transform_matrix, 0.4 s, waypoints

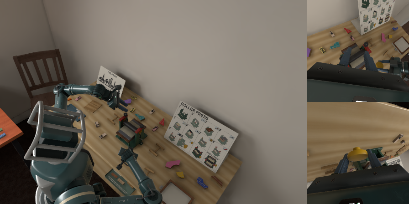R 389 88 63, 21 55 -81, -72 64 25, 53. L 452 275 281, 66 -25 -71, -35 -94 1, 38. Base. Camera 125 -671 1298, 35 63 -69, 90 -44 5
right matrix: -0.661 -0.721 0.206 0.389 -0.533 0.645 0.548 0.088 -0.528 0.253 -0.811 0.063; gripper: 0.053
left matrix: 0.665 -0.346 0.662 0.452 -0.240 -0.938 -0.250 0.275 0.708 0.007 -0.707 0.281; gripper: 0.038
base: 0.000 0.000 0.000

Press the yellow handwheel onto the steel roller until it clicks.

right matrix: -0.908 -0.407 0.097 0.423 -0.274 0.754 0.597 0.088 -0.315 0.515 -0.797 0.071; gripper: 0.044
